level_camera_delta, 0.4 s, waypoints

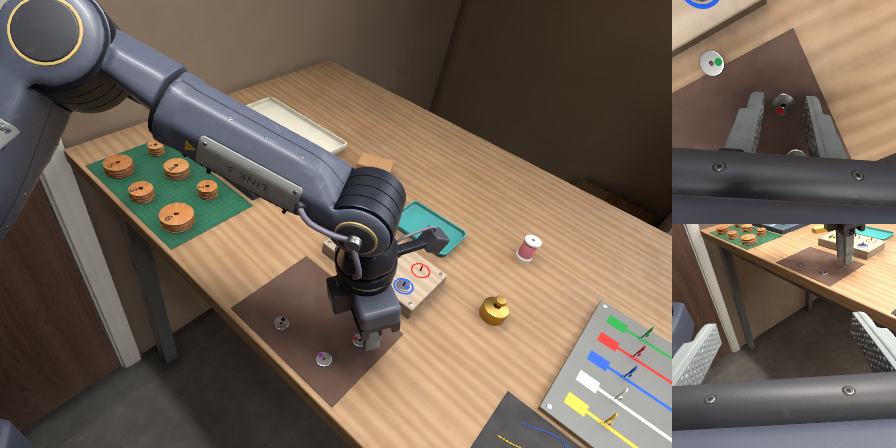R -17 389 -79, -10 26 96, 99 -2 11, 110. L 101 504 332, 17 99 5, 27 0 -96, 33. Camera 536, 8 69 72, 99 -12 0

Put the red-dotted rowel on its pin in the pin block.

R500500500500500500500 L500514500500500500500
